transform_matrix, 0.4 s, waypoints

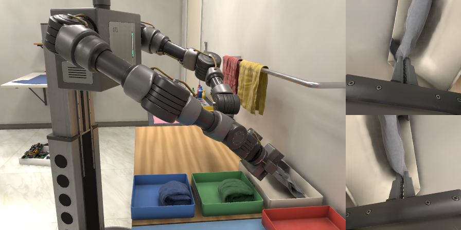R 739 -79 74, 67 38 -64, 59 26 77, 4. L 681 54 73, 73 22 -64, -59 -26 -76, 3. Base. Camera 633 -1023 537, -27 92 -28, 96 29 1
right matrix: -0.458 0.587 0.668 0.739 0.887 0.259 0.382 -0.079 0.051 0.767 -0.639 0.074; gripper: 0.004
left matrix: 0.339 -0.590 0.733 0.681 -0.939 -0.263 0.222 0.054 0.061 -0.764 -0.643 0.073; gripper: 0.003
base: 0.000 0.000 0.000

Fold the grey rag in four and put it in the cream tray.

right matrix: -0.455 0.630 0.629 0.732 0.889 0.281 0.362 -0.081 0.052 0.724 -0.688 0.067; gripper: 0.000
left matrix: 0.337 -0.635 0.695 0.674 -0.940 -0.272 0.207 0.050 0.058 -0.723 -0.689 0.067; gripper: 0.000
